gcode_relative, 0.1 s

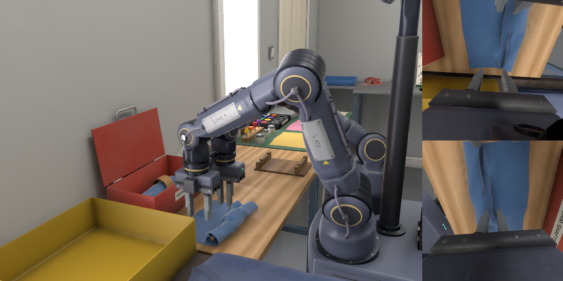R 405 166 66, 0 0 -100, 100 0 0, 17. L 421 292 80, 0 0 -100, -100 0 0, 42. Camera -61 1112 560, 45 -85 -28, -89 -46 -4

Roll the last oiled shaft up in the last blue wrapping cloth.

G4 P0
